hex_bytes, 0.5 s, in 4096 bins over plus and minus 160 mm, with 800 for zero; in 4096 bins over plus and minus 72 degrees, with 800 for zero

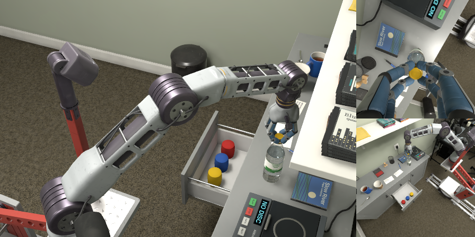R 304 1044 989, 0 100 0, -100 0 -3, 2, tips 19 -9 146, 18 10 146, -18 11 146, -18 -11 146. Camera 1724, -2 69 72, 100 3 0

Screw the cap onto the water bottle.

7F3800829805804CB2FFF800800800800800800800800800800800800
